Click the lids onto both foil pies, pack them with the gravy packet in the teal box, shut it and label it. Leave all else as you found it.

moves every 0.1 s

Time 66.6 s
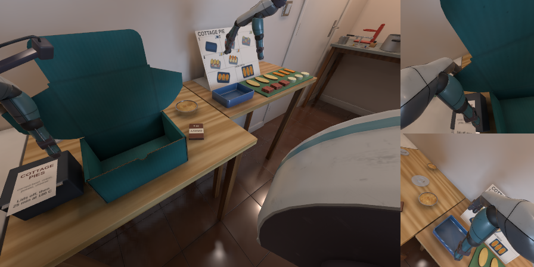C542 R544540418500600500420500560119t521486652i530630654m506630655e627463312 L408560316499600500580501441119t522514652i530370654m506370654e369521202 E447542

hold
R500499500 L500499500
R500495500e494488498 L500495500e500507503
R501490500e490477496 L500489500e500511504
R501485499e490472496 L500485500e501507504
R500481499e492471497 L500482499e502501504
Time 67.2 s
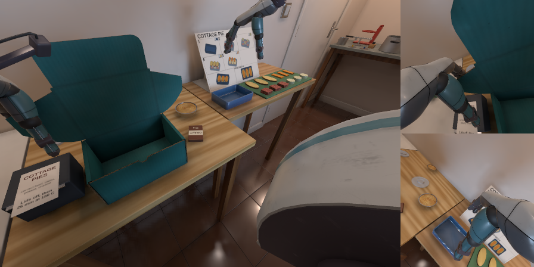C542 R543540418500600500420500560119t521486652i530630654m506630655e623459311 L407559316499600500580500441119t522514652i530370654m506370654e369528204 E447542

R500477500e492469497 L501478500500500501500e503497504
R501474500e491468496 L501474501e504494504
R500474500e492470496 L500473500e504492504
R500477500e494473497 L499476500e503490502
R500480500500500501500e496475498 L499480500e503489501
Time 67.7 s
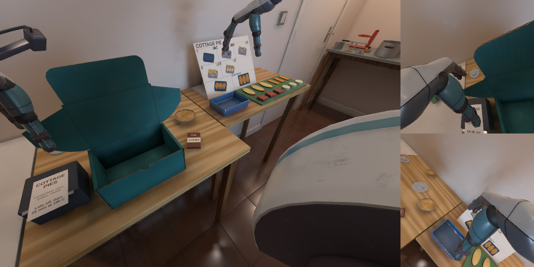C542 R541538420500600500420500560119t521486652i530630654m506630655e617454311 L405557318499600500580501441119t522514652i530370654m506370654e368535208 E447542

R500480500e497475498 L500480500e503488501
R500478500e497475499 L501478500e503487501
R500477500e496474499 L501477500e503486501
R500477500e496474498 L500477500e504485501
R500477500e496474498 L500477500e504485501
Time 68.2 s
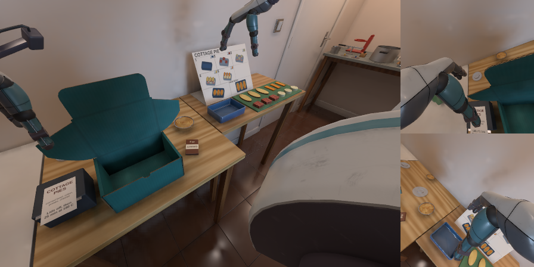C542 R539538421499600500420499560119t521486652i530630654m506630655e612453312 L403557319499600500581501441119t522514652i530370654m506370654e368540210 E447542

R500478500e498475498 L500478501501500501500e504484500
R501477500501500500500e498475498 L500477501e504484500
R501478500e498475499 L500478500e504484500
R500478500e498475499 L500477499e504483500
R500477500e498475499 L500477499e505483500
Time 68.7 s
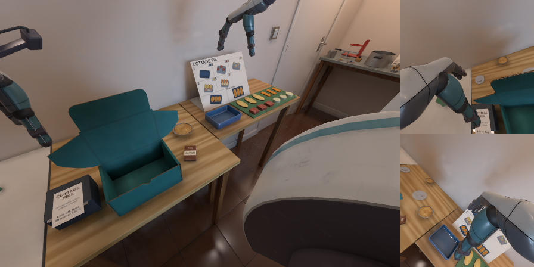C542 R536538424499600501420499560119t521486652i530630654m506630655e608452314 L400557322498600501581502441119t522514652i530370654m506370654e367544212 E447542

R500478500e498475499 L500478500e505483499
R500479499e499475500 L500478500e506482499
R500479499e499475500 L501479500e506482498
R500478500e499475500 L501478500e507482498
R500479500e499475500 L500478500e507483498
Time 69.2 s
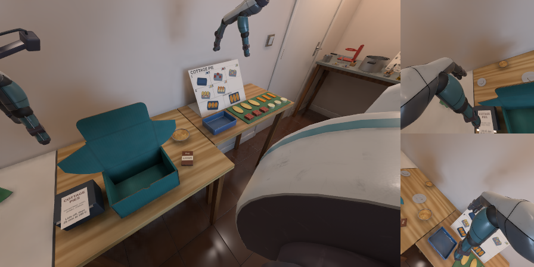C542 R532540427499600500420499560119t521486652i530630654m506630655e603452317 L396559325498600501581502441119t522514652i530370654m506370654e366548215 E447542

R500479500e499475500 L500479500e508483497
R501480500e499475500 L501481500e509484496
R501480500e499474500 L500480500e510484496
R500481500e498474501 L500481500e512485495
R499484500e497475503 L500485500e513487494
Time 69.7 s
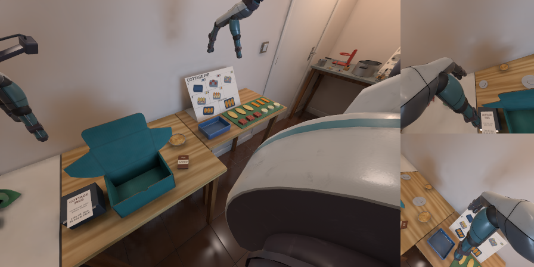C542 R525543432499600500420499560119t521486652i530630654m506630655e595452323 L389562330498600500581502441119t522514652i530370654m506370654e364553218 E447542

R498490500e497478505 L499492501e514490493
R498496501500500499500e494485505 L498497501500500499500e511499496
R498501502499500499500e492492503 L499502501e507508501
Re492498502 L499506501e502512503
L499499501500500500500
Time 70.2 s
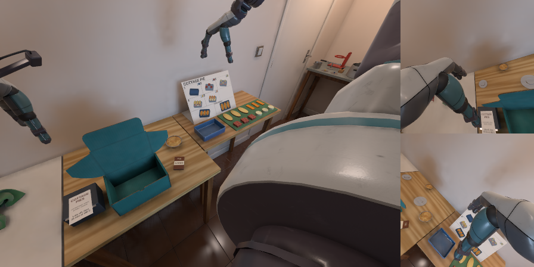C542 R519549436500600499420501560119t521486652i530630654m506630655e586452329 L383569334500600500581500441119t522514652i530370654m506370654e363561221 E447542

L500495500
hold
R502499499
E511499
E537498
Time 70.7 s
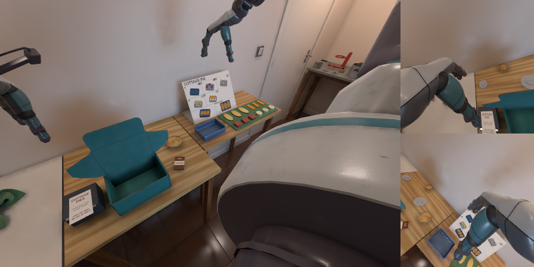C542 R521548436500600499420500560119t521486652i530630654m506630655e587452328 L384568335500600500580500440119t522514652i530370654m506370654e363560223 E447542

E571496
E603494
E623493
E627493
E613493
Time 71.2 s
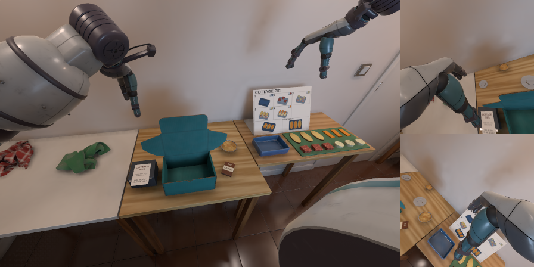C540 R618548400499600500459500591119t521486652i530630654m506630655e624453273 L449568379500600500541500409119t522514652i530370654m506370654e377561290 E476540

E584495
hold
hold
hold
hold
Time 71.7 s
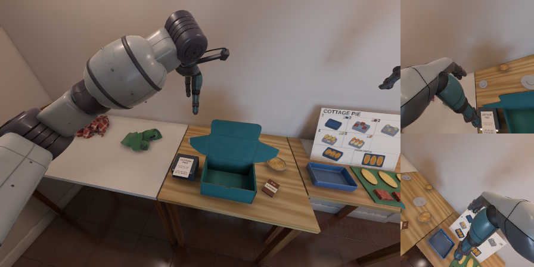C539 R662549359499600500487500599119t521486652i530630654m506630655e632453236 L494568387500600500513500401119t522514652i530370654m506370654e399561323 E493539

hold
hold
hold
B501501498
B504505488
B509512472
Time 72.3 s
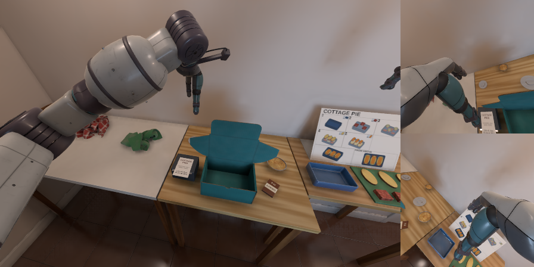C539 R662549359499600500488500599119t521486652i530630654m506630655e631453236 L495568387500600500513500401119t522514652i530370654m506370654e399561323 E493539

B514520456
B519525444
B523529435
B525531430
B525531429
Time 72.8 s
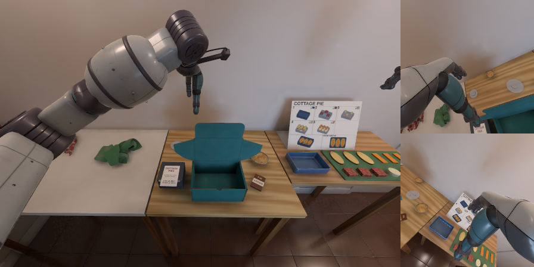C539 R663548359499600500488500599119t521486652i530630654m506630655e632453236 L495568387500600500513500401119t522514652i530370654m506370654e400561323 E493539

B524529433
B521526440
B516521450
B511515464
B506508481
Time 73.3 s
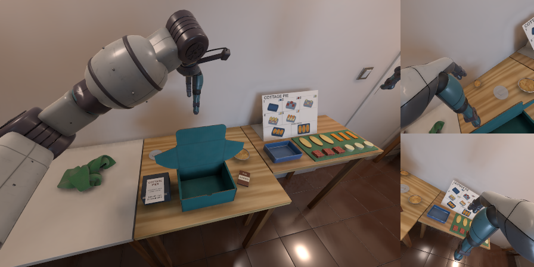C539 R663548359499600500488500599119t521486652i530630654m506630655e632453235 L495569387500600500513500401119t522514652i530370654m506370654e400561323 E493539

hold
hold
hold
hold
hold
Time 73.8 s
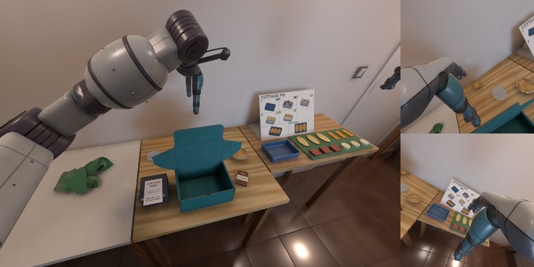C539 R663549359499600500488500599119t521486652i530630654m506630655e631453236 L495568387499600500513500401119t522514652i530370654m506370654e399561323 E493539

hold
hold
hold
R502501500501500501500
R503502499502499501500
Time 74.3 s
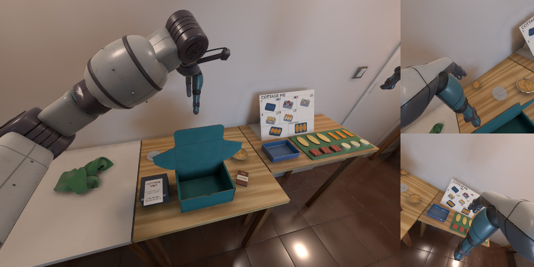C539 R663549359499600500488499599119t521486652i530630654m506630655e632454235 L495568387500600500513500401119t522514652i530370654m506370654e399561323 E493539

R503502499503499502500e506505494
R503502499504499502500
R504502499505499502500e509507492
R504503499506499503500e510509490
R505504500506499503500e512511489
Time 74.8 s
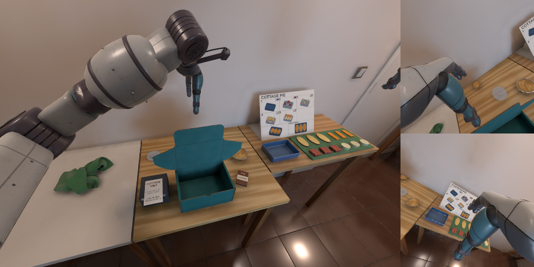C539 R664550359495600508486491599119t521486652i530630654m506630655e637457231 L495568387500600500513500401119t522514652i530370654m506370654e399561323 E493539

R506506500507499503500e515514489
R507505501508499503500e516516486
R506507501508500504500e517518487
R506509501509500504500e517520487
R506508502510499504500e518522486
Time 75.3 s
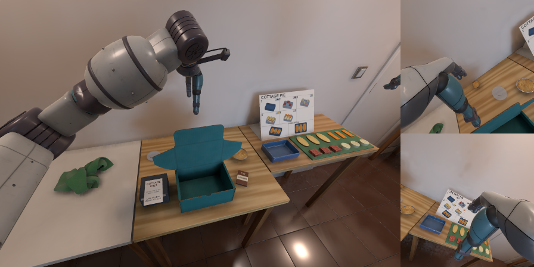C539 R667553360489597523486476596119t521486652i530630654m506630655e645466225 L495568387500600500513500401119t522514652i530370654m506370654e399561323 E493539

R506510503510500503500e520525487
R506511505510500503500e520527487
R505513505511501504500e520529488
R504515507511501504500e520531490
R502516509510501503500e520534491
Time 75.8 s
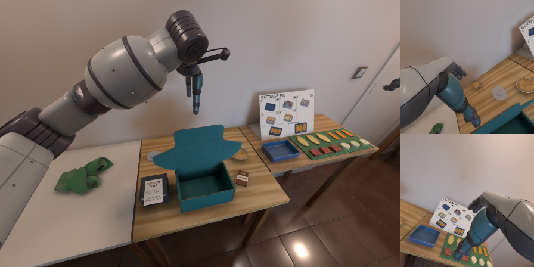C539 R670559363483590541489457590119t521486652i530630654m506630655e655481218 L495568387500600500513500401119t522514652i530370654m506370654e399561323 E493539

R501517510510502503500e520535492
R499519512510502503500e519537495
R497519514509502503500e518538497
R493522515508502503500e517540501
R490522518507502502500e516541502
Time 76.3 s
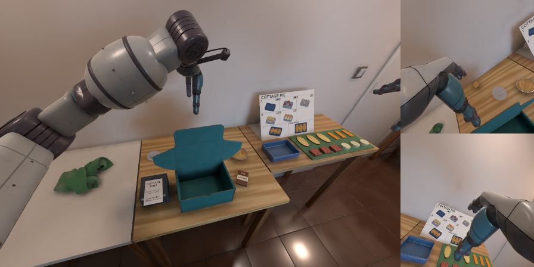C539 R669568370479580556495442581119t521486652i530630654m506630655e665500216 L495568387500600500513500401119t522514652i530370654m506370654e399561323 E493539

R487522520506502502500e515541506
R484523521506502501500e514541509
R480523523505501501500e512540512
R478523525503501500500e510540516
R476524526502500498500e508538519
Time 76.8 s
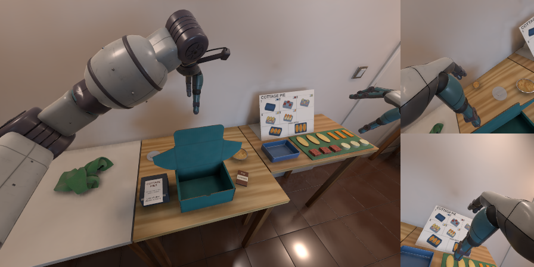C539 R660580383479575563498435576119t521486652i530630654m506630655e672521223 L495568387500600500513500401119t522514652i530370654m506370654e399561323 E493539

R475521527501499497500e506535522
R474520528499499495500e505534522
R473520527498499493500e504531525
R473517527497497492500e501527528
R472518526496496490500e500523530
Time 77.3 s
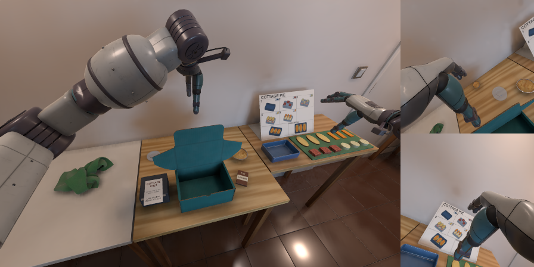C539 R646592397484578561489438577119t521486652i530630654m506630655e674538236 L495568387500600500513500401119t522514652i530370654m506370654e399561323 E493539

R471513527496494489500e498521531
R469512525495492488500 Le500499499
R467507523496490488500
R464505520496488487500
R462506518495487487500e493508535
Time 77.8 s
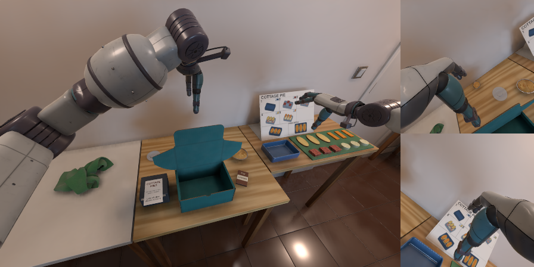C539 R629598409493585552464449578119t521486652i530630654m506630654e672547253 L495568387499600500513500401119t522514652i530370654m506370654e399561323 E493539

R461500517496486488500
R456496517496484487500
R451498516495482487500e488498540
R459498512494484490500e488496535
R470499507494487493500e490494527
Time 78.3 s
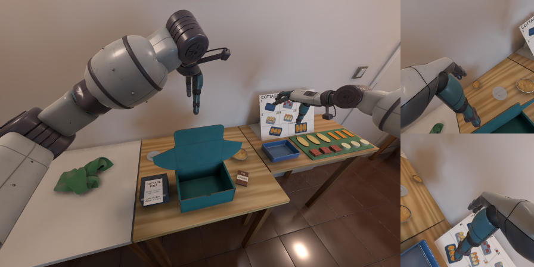C539 R609598416498590544436465568119t521486652i530630654m506630654e667547270 L495569387499600500513500401119t522514652i530370654m506370654e400561323 E493539

R474499503494489495500e490492524
R479501500492491496500e490491523
R483501500491493498500e491490519
R486504499491495499500e491490519
R489503499491497499500e492489516
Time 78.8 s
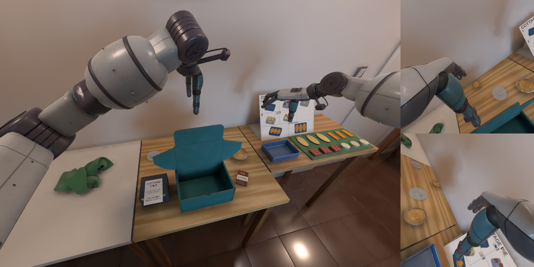C539 R597599416497595531424478561119t521486652i530630654m506630654e662543282 L495568387499600500513500401119t522514652i530370654m506370654e399561323 E493539

R492502498490497499500e492489515
R495502496490498499500e492489514
R497501496491499499500e493489511
R498500497492500499500e493489511
R499501496492500499500
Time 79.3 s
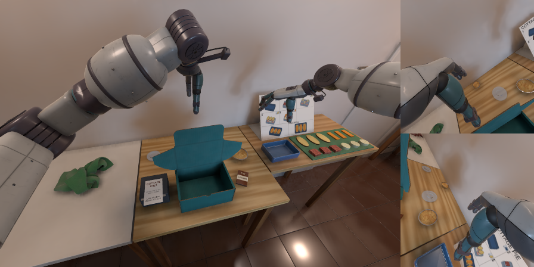C539 R594600414498599515421489561119t521486652i530630654m506630654e658537288 L495568387500600500513500401119t522514652i530370654m506370654e399561323 E493539

R500500497493500499500e495490507
R500497498494500500500
R501497498495500500500e495490506
R501499497495500499500e496491504
R501498498496500499500
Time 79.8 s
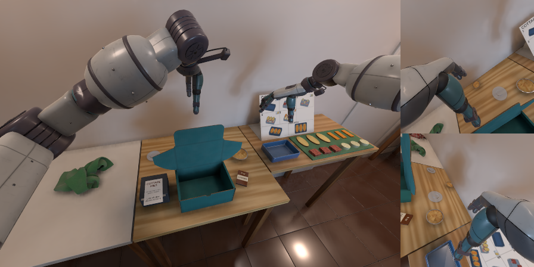C539 R595599412499600505421497561119t521486652i530630654m506630654e655532291 L495568387500600500513500401119t522514652i530370654m506370654e399561323 E493539

R500500498496500499500
R500498499
R500498499499500500500e499494500
Re499495501
hold
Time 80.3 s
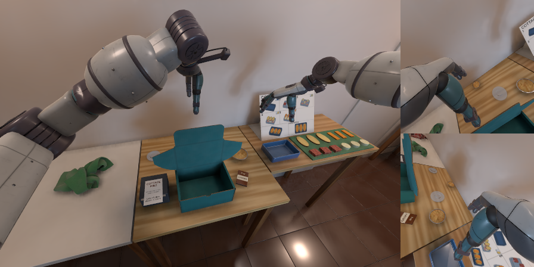C539 R595599411500600501421499561119t521486652i530630654m506630654e655530292 L495568387500600500513500401119t522514652i530370654m506370654e399561323 E493539

R500500500
hold
hold
hold
Li499500500m500510500
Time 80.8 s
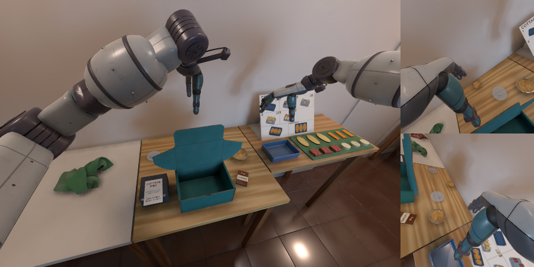C539 R595599411500600501421500562119t521486652i530630654m506630654e655530292 L495568387500600500513500401119t522514652i530370654m506370654e399561323 E493539

Li496500500m500536493
Li493500499m501564468
Li493500499m502560447
Lm503537448
hold
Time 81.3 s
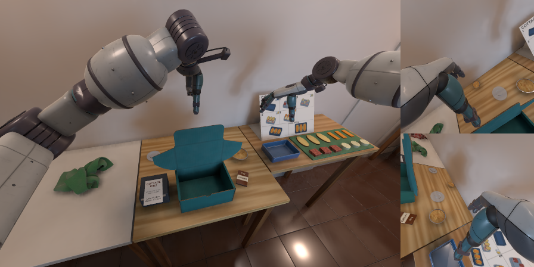C539 R595598411500600501421500561119t521486652i530630654m506630654e655530292 L495568387500600500513500401087t522514652i522371653m508444599e399561323 E493539

hold
Lm500501497
hold
Rm500499500
Ri497500500m500482500
Ri494500500m501443481
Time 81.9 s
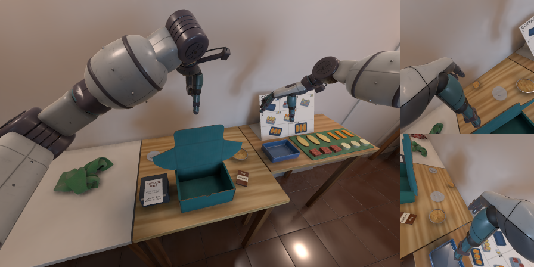C539 R595598411500600501421500562118t521486652i528630654m506619655e655530292 L495568387500600500513500401086t522514652i522371653m508446593e399561323 E493539

Ri493500499m502433457
Ri495500499m502448443
Rm502478457
Ri499500500
hold
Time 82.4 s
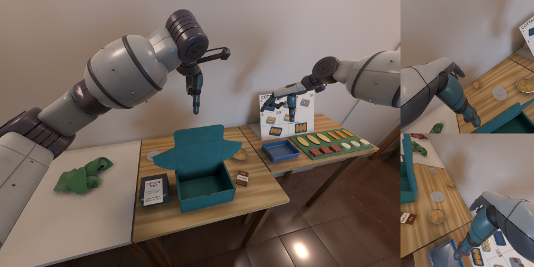C539 R595598411500600501421500562085t521486652i522630653m508554594e655530292 L495568387500600500513500401086t522514652i522371653m508446593e399561323 E493539

hold
Rm500500499
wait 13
Ri500497501 L499501500i500503501
Rt500504501i499490502 L495507502500501500500t500496501i500511502e490494496
R499501500t500507502i499487502 L489514504500502500500t500493502i500514502e481491491
R493505500499498500500t500510501i500486501 L480524506500503500500t500490501i500514501e475502486
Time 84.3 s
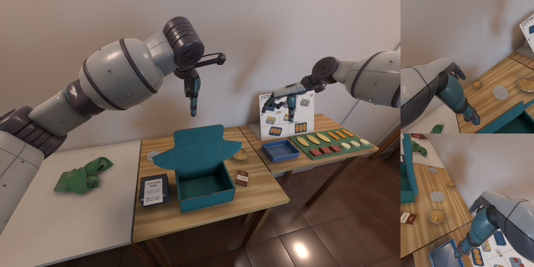C539 R594599411500600500421499561075t522491653i521618655m508554593e654530292 L491572388499600500511501401075t522509653i522383655m508446593e395559322 E493539

R484510500499495500500t500511501i500488500 L473533508500505499500t500489500i500511500e472515482
R473519501500492500500t500511500i500490500 L468541511500506499500t500489500i500511500
R464523502500489500500t500510500i500490496 L467540512500506499500t500490500i500511495
R459527502500487500500t500510499i501490490 L468540512500506499500t500490500i501511489e475527476
R456530501500486500500t500509499i501493490 L468541511500506499500t500490499i501506492e477528476
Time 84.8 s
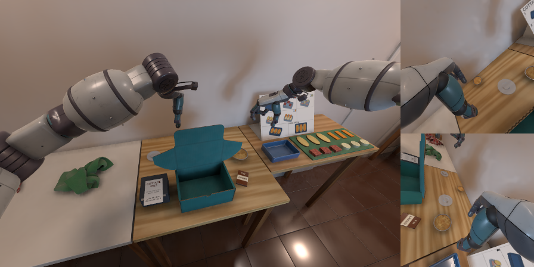C539 R578610411500600500411500546048t522508653i522599648m508554593e649533301 L475593394500600500500500400049t522492653i523402647m508446593e381570311 E493539

R456530501500486500500t500509495i501496492 L468541511500506500500t500490493i501503492e478524475
R456529501500486500500t501510488i501497493 L468541511501505500500t501489486i501503493e478519476
R456528501500486500500t502510489i500498499 L468540511501505499500t502491491i500502499e479515476
R456532500500486500500t501509500i502492496m500500498 L467544510500506499500t500492501i501508496m500500497
R456530501500487500500t499499499i500499498m500500501e471515527 L467541512501506500500t500501500i500500499m500500499
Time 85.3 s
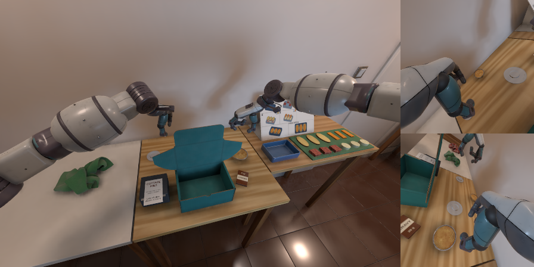C539 R554626412500600500402500521030t524522645i524592640m508554592e636540316 L458616399500600500489500401031t523478645i524409640m508445592e370580298 E493539

R456530501500486500500t499500497i499500500m500500501e469515527 L468540511501506500500t500500497i500499500
R456530501500486500500t500505495i500498501m500500498e467518526 L468541511500506499500t500495495i500502501m500500498
R456531500500486500500t500499496i500502500m501500500e465520525 L468543511500506499500t500501495i500499499m500500501
R456529501500486500500t500499500i500499499m500500499e463520524 L468540512501505499500t499500500i500501499m500500501
R456529501500487500500t500502500i500497498m500500498e461521523 L468541511501505500500t500497500i500504498m500500498
